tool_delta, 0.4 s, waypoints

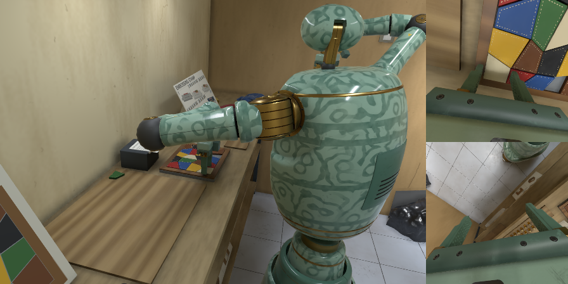R 477 274 1291, 0 100 0, -77 0 -64, 110. L 0 551 1024, 0 100 0, 25 0 97, 55. Base. Camera 585, 2 40 92, 100 -4 0

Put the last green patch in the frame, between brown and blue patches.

R500500500 L501500492500500501500
